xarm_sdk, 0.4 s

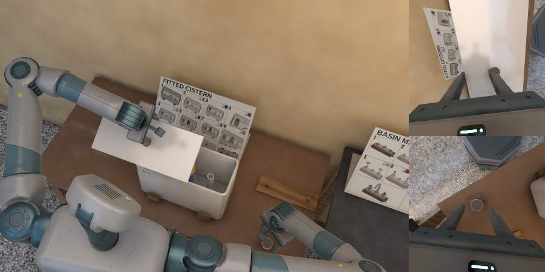R 330 -464 96, 0 1 -100, 73 68 0, 74. L 533 32 386, 43 -6 -90, -89 14 -43, 68. Base. Camera -211 -263 1643, 52 7 -85, 20 -98 4
right.set_servo_cartesian([330.2, -464.4, 96.3, 180.0, -0.5, 133.2])
right.set_gripper_position(489)
left.set_servo_cartesian([533.5, 31.5, 386.1, -154.4, 0.4, -98.9])
left.set_gripper_position(454)
base.move(0.0, 0.0, 0.0)

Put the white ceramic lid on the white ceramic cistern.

right.set_servo_cartesian([329.7, -464.1, 96.3, 179.9, -0.5, 133.2])
left.set_servo_cartesian([528.1, -71.0, 392.4, -155.3, 0.2, -99.4])
left.set_gripper_position(370)
base.move(0.0, 0.1, 0.0)
